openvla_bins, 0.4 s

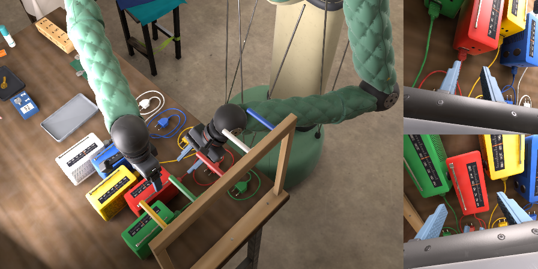R -148 111 1139, 7 54 84, -68 -59 44, 88. L -44 83 1223, -57 58 58, -65 -75 11, 36. Camera 1901, -7 -54 -84

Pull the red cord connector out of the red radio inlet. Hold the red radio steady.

134 138 151 128 128 128 204 121 150 139 128 128 128 83
